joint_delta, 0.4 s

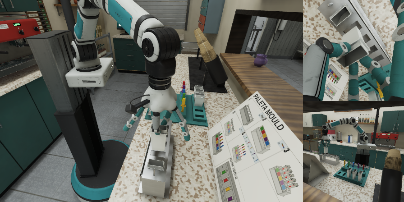R joints 54 39 73 1 68 -130, 441 -516 236, 1 2 -100, 25 97 2, 23, tips 0 -21 146, 100 -33 140, 11 15 147, -11 16 146, -89 -29 145. Torso joints 792. Base. Camera 403 -874 561, 3 84 -54, 100 -4 0

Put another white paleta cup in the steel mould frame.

R501533511505465491485t500510495i500500500m500490496r499490496l500500499 B500500500
